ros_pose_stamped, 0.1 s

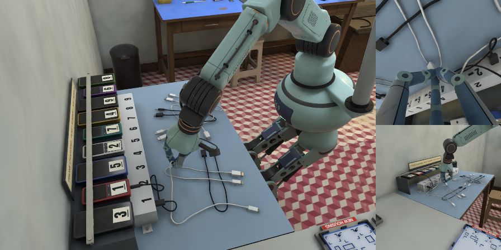R 569 302 55, 27 -12 -96, 91 37 21, 4, tips 0 -14 142, 7 -4 148, -7 -4 148. Base. Camera 659 833 672, -18 -73 -66, -97 24 0
pose: {position: {x: 0.5688, y: 0.3018, z: 0.0550}, orientation: {x: 0.561, y: 0.814, z: 0.028, w: 0.144}}
gripper: {position: 0.0041}
thumb: {thumb_x: 0.0000, thumb_y: -0.0139, thumb_z: 0.1425}
index: {index_x: 0.0070, index_y: -0.0040, index_z: 0.1480}
middle: {middle_x: -0.0070, middle_y: -0.0042, middle_z: 0.1478}
base: {forward: 0.0000, left: 0.0000, turn_left: 0.000}

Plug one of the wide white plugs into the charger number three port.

pose: {position: {x: 0.5688, y: 0.3021, z: 0.0542}, orientation: {x: 0.434, y: 0.877, z: -0.004, w: 0.206}}
gripper: {position: 0.0228}
thumb: {thumb_x: 0.0000, thumb_y: -0.0078, thumb_z: 0.1393}
index: {index_x: -0.0221, index_y: -0.0130, index_z: 0.1279}
middle: {middle_x: 0.0215, middle_y: -0.0121, middle_z: 0.1282}
base: {forward: 0.0001, left: 0.0001, turn_left: 0.000}
